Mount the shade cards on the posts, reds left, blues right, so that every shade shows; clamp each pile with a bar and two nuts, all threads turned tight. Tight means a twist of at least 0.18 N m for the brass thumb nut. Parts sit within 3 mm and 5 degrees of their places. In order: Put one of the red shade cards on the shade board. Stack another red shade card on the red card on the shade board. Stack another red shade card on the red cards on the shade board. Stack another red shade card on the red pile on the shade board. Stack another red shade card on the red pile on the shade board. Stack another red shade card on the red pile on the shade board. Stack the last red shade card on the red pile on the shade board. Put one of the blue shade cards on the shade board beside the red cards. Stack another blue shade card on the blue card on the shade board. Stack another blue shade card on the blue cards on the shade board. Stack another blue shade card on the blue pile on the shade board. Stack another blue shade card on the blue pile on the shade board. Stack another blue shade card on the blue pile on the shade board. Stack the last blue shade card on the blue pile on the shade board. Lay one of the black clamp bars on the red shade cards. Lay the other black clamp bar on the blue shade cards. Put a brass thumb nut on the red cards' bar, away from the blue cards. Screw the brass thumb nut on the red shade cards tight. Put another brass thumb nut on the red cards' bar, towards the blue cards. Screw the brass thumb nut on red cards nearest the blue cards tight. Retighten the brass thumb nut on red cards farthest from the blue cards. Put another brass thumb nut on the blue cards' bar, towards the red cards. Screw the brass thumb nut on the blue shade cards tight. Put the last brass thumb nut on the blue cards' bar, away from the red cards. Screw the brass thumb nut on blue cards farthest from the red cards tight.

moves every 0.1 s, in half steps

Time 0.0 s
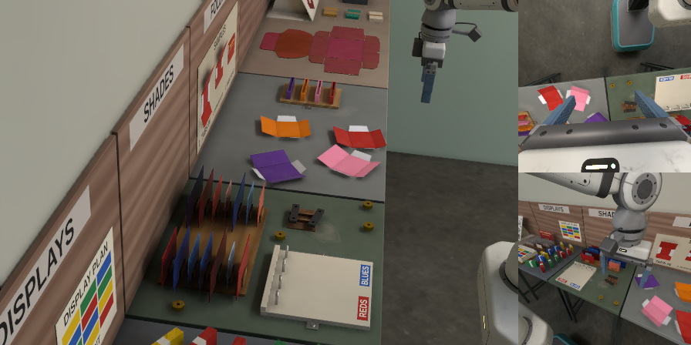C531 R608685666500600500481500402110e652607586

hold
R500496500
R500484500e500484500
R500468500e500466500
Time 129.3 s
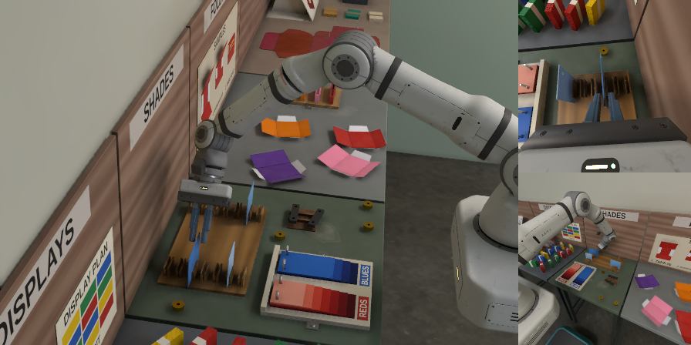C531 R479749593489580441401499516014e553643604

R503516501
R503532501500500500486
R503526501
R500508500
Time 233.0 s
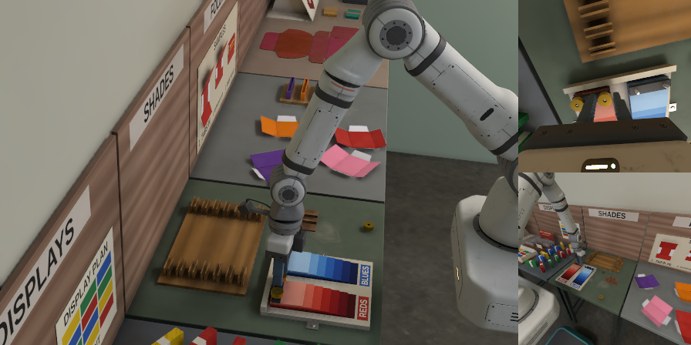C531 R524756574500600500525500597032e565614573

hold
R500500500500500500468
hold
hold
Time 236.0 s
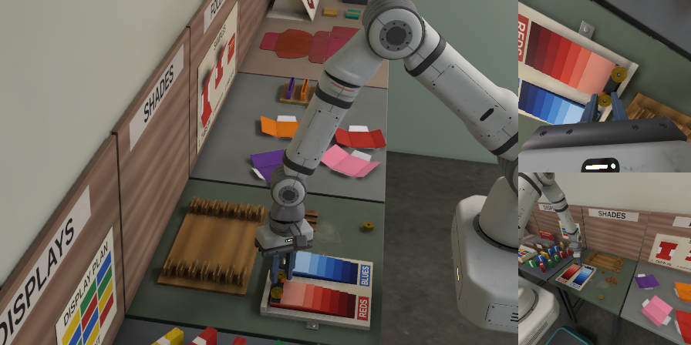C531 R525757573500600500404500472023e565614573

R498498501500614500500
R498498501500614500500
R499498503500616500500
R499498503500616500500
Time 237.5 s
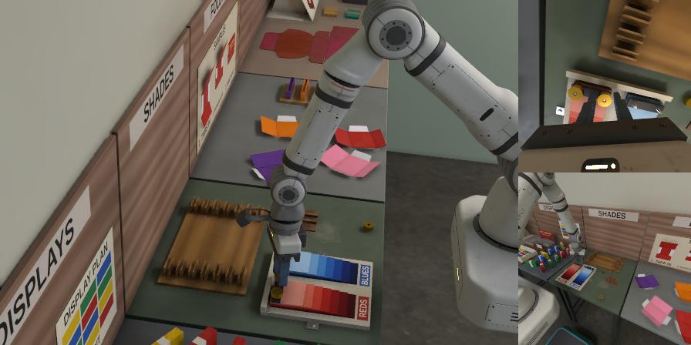C531 R524757574499600500482500598032e565614573

R500500500500454500500
R500500500500406500500
R500500500500386500500
R500498500500386500500
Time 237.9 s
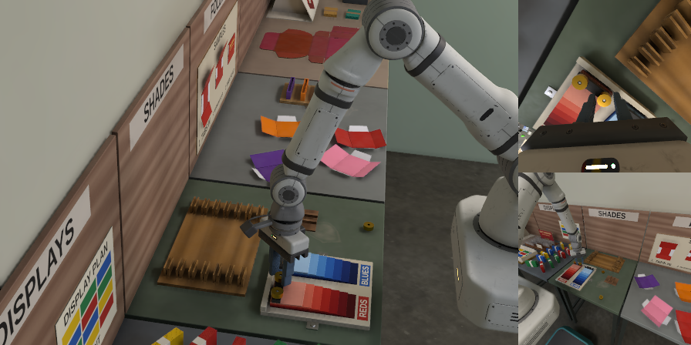C531 R524757574499600500434500575032e565614573

R502498499500386500500
R502500499500386500500
R500500500500386500500
R500500500500386500500
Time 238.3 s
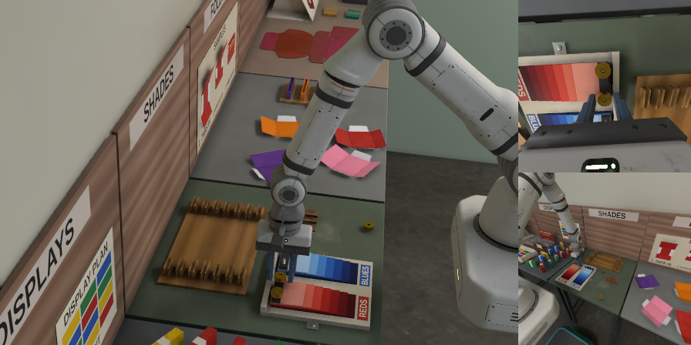C531 R524757574499600500400499501032e565614573

R500498500500386500500
R500500500502386499500
R500500500502386499500
R500500500500386500500
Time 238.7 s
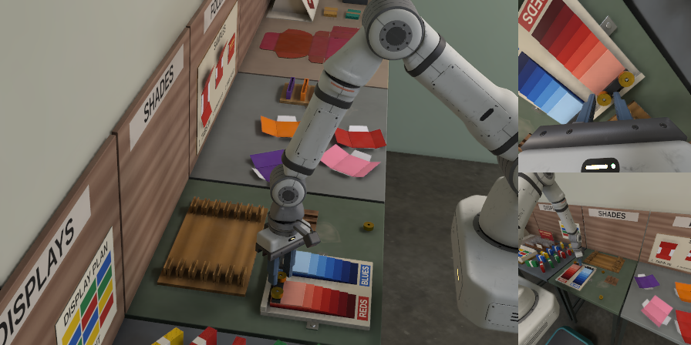C531 R524757574500600500432500427032e565614573

R500498500500384500500
R501498502500384500500
R502500499500386500500
R500500500500386500500
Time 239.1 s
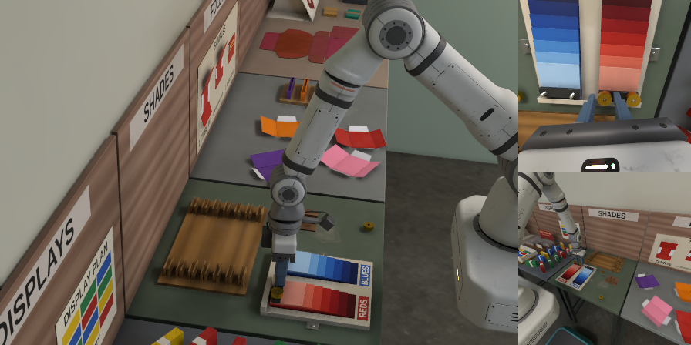C531 R524756574499600500509500400032e565614573

R500500500500386500500
R500500500500386500500
R500500500500386500500
R500498500500386500500
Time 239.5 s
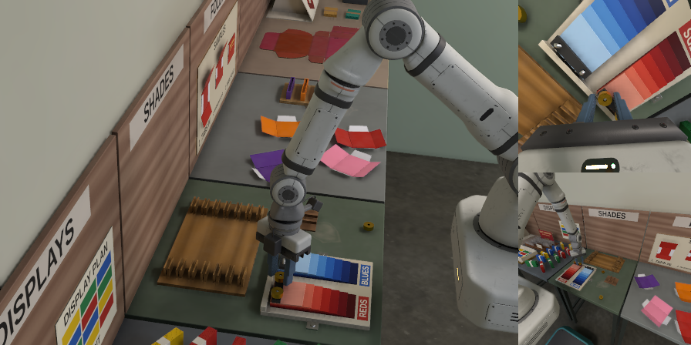C531 R524757574500600500573500432032e565614573

R501498502500386500500
R501500502500386500500
R500500500501386502500
R500500500501384502500
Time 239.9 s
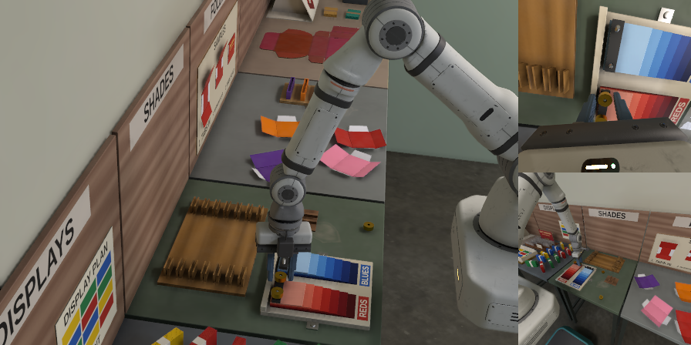C531 R524757574500600500598501519032e565614573

R502500499500384500500
R500500500500386500500
R500500500500386500500
R500498500500394500500
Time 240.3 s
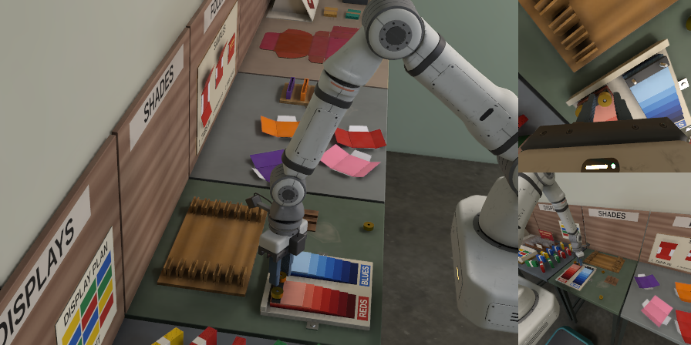C531 R524757574500600500560500580032e565614573

R500498500500432500500
hold
R500500500500496500500
R502500499500500500467
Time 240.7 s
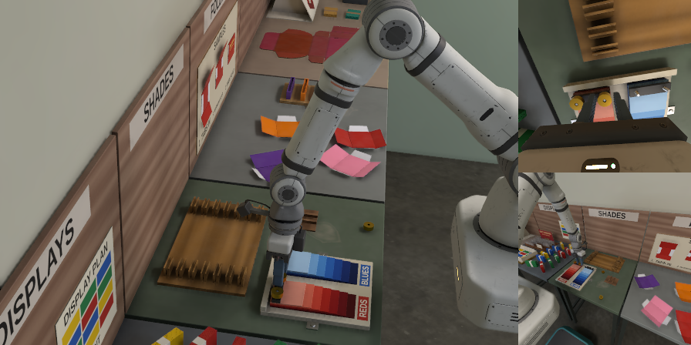C531 R524756574500600500523500597032e565614573

hold
hold
hold
hold
hold
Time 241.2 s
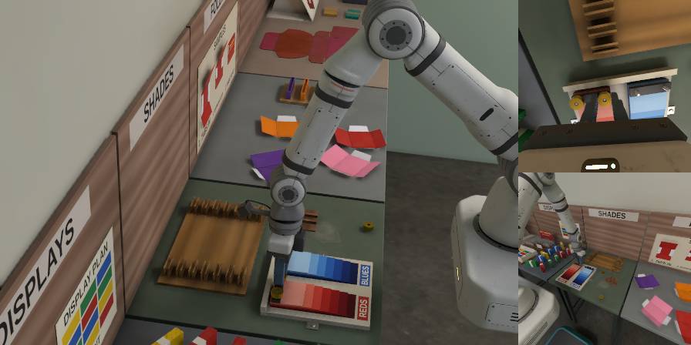C531 R525756574500600500523500597024e565614573

R500500500500546500500
R500500500500592500500
R500500500500610500500
R500500500500610500500
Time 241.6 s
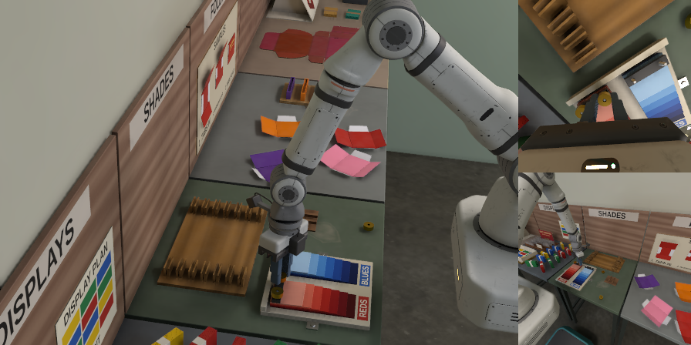C531 R525757574500600500569500573024e565614573

R500500500500612500500
R500500500500612500500
R500500500500612500500
R499500498500612500500
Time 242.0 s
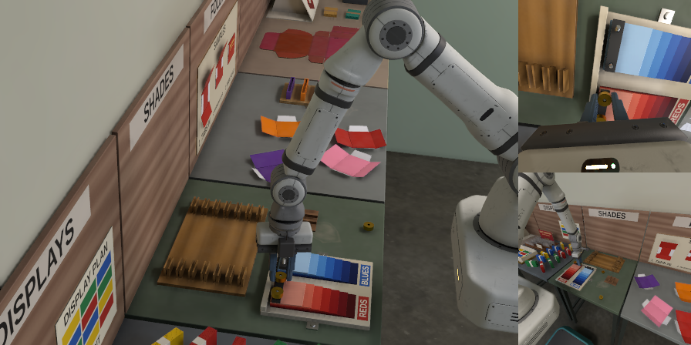C531 R525757574500600500600500500024e565614573

R499500498500612500500
R499500498500612500500
R497500499500612500500
R497500499500612500500
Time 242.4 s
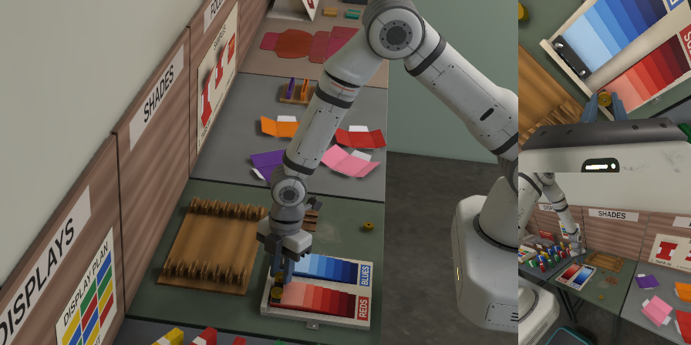C531 R525757574500600500568500427024e565614573

R497500499500612500500
R497500499500612500500
R497500499500612500500
R498500501500614500500
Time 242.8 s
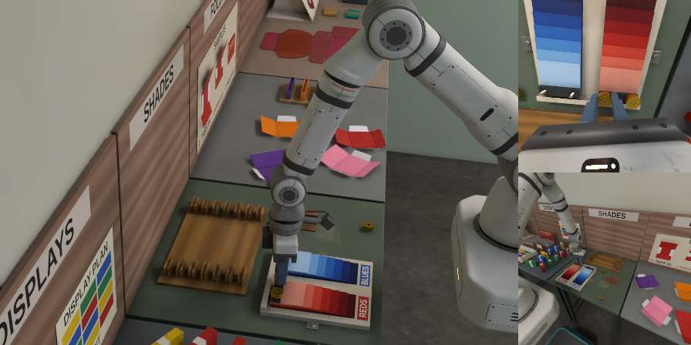C531 R525757574500600500493500400024e565614573

R498500501498614501500
R498500501500612500500
R498500501500612500500
R498500501501612502500
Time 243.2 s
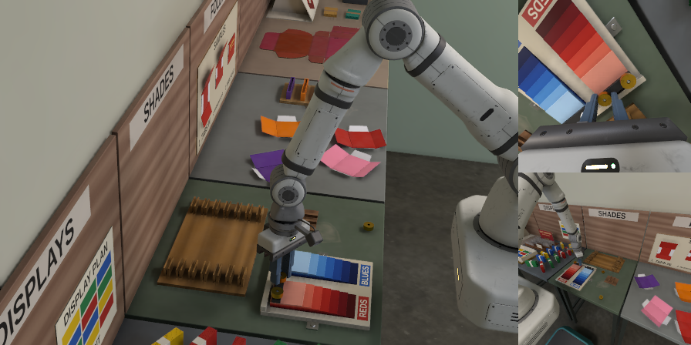C531 R525757574500600500422500437024e565614573

R498500501501612502500
R498500501500614500500
R498500501498614501500
R498500501501612502500
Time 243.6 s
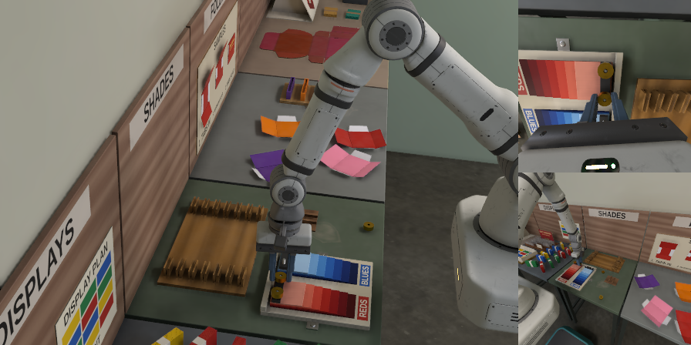C531 R525757574500600500401500514024e565614573

R498500501501612502500
R498500501500614500500
R498500501500614500500
R498500501500608500500
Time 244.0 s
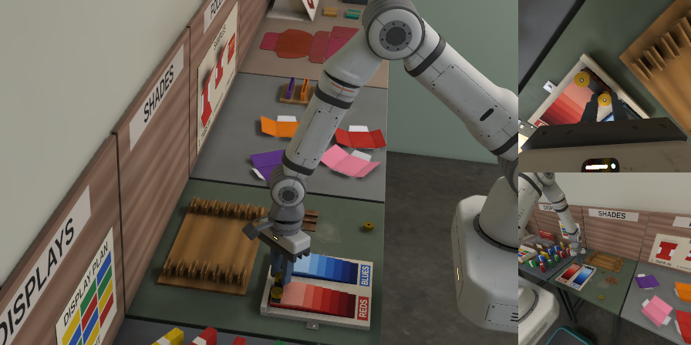C531 R525757574500600500435500576023e565614573

R498500501501582502500
R498500501501550502500
R498500501501524502500
hold
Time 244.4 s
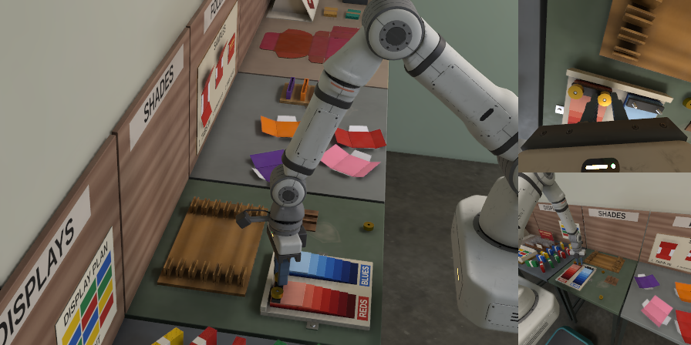C531 R525757574500600500479500598023e565614573

hold
R498500501500502500510
R498500501500502500509
hold
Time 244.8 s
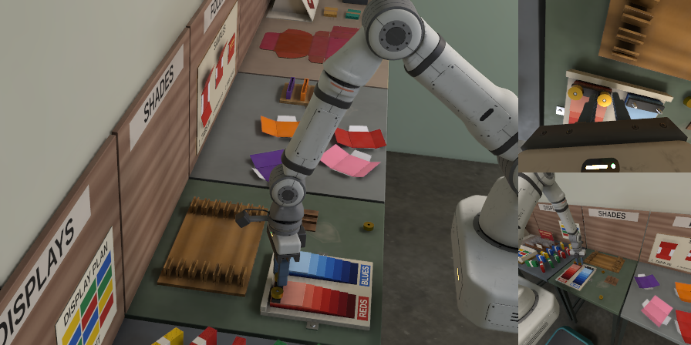C531 R524757574500600500482500598033e565614573

hold
R502498499500492500500
R502498499500456500500
R502500499500416500500
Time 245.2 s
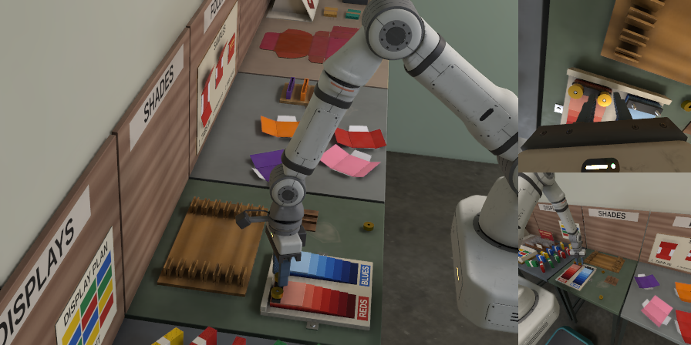C531 R524757574500600500469500595032e565614573

R500500500500396500500
R500500500500400500500
R500500500500436500500
hold
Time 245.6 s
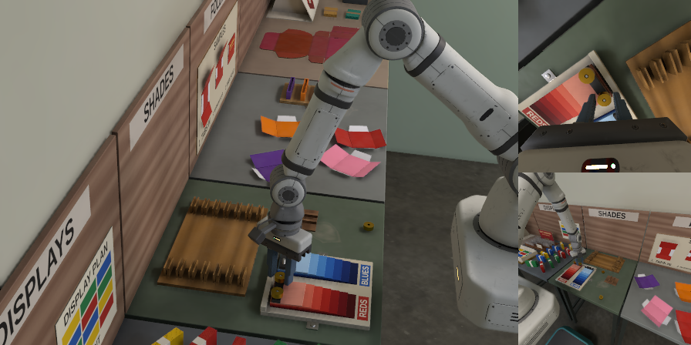C531 R524757574500600500418500557032e565614573

hold
R500500500500500500468
hold
hold
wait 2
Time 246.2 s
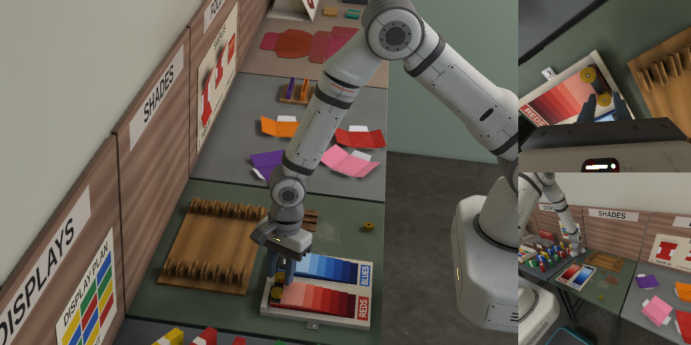C531 R524757574500600500417500556027e565614573

hold
hold
hold
R500498500500506500500
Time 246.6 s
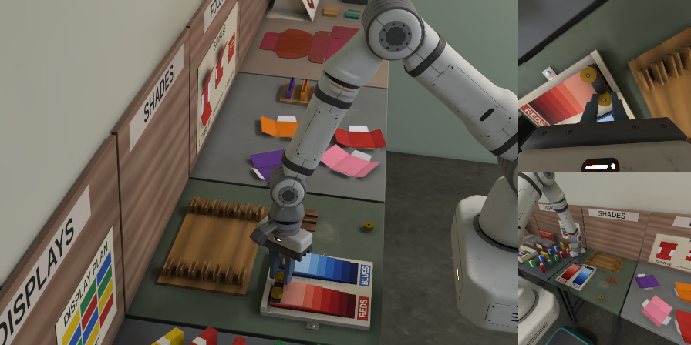C531 R525757574500600500417500556023e565614573

R500498500500538500500
R500498500500572500500
R500498500500588500500
R500498500500588500500
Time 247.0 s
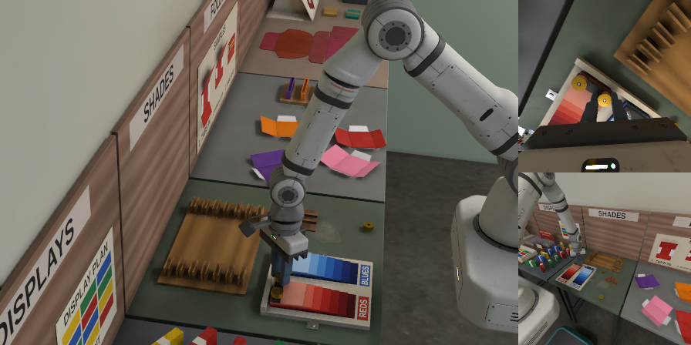C531 R525757574500600500454500589023e565614573

R500498500501570502500
R500498500501546502500
R500498500500524500500
hold
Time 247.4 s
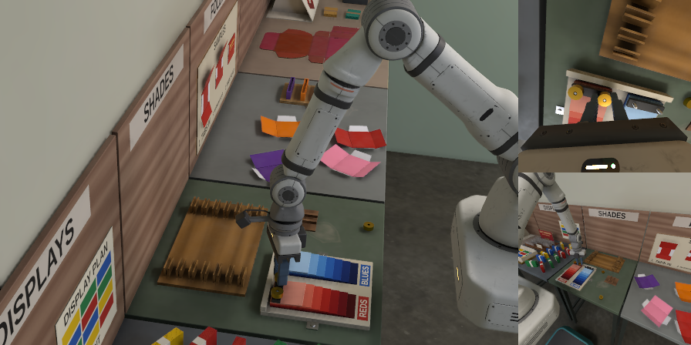C531 R525757574500600500481500598023e565614573

hold
R500498500500502500510
R500498500500502500509
hold
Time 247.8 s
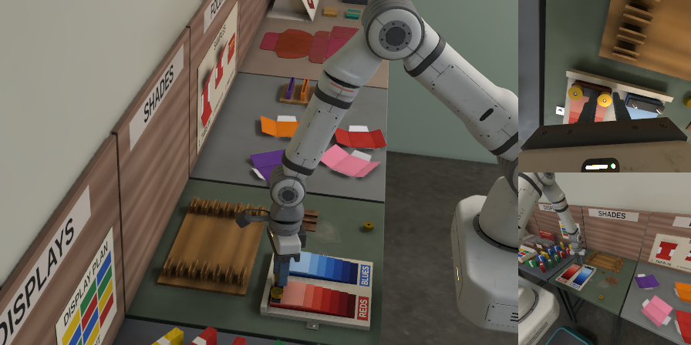C531 R524757574500600500481500598033e565614573

hold
R500500500500494500500
R500500500500464500500
R500500500500434500500
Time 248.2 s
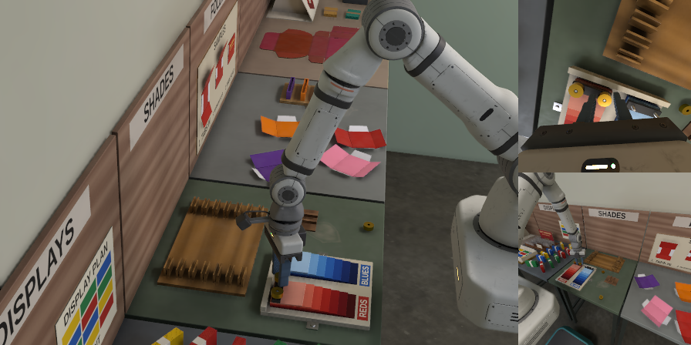C531 R524757574500600500465500594032e565614573

R502500499500418500500
R502500499500414500500
R500500500500414500500
R500500500500420500500
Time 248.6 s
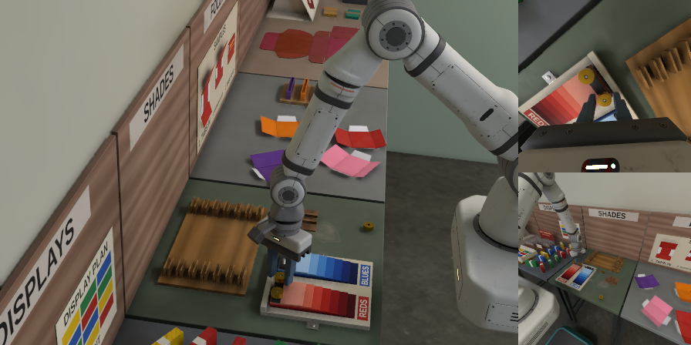C531 R524757574500600500417500556032e565614573

R500500500500450500500
R500500500500482500500
hold
R500500500500500500468
